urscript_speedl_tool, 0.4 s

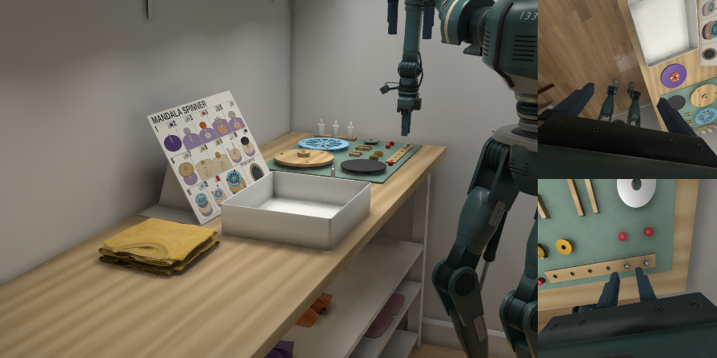R 459 594 2632, -1 100 1, 34 -1 94, 29. L 327 189 1892, 0 100 0, -52 0 86, 110. Base. Camera 668, 0 28 96, 100 0 0

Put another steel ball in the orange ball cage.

speedl(in_tool([0.005, -0.003, 0.068, 0.00, 0.00, 0.00]), a=5) # right
rq_move(189) # right
speedl(in_tool([0.000, 0.000, 0.000, 0.00, 0.00, 0.00]), a=5) # left
rq_move(0) # left
set_base([0.000, 0.000, 0.000])
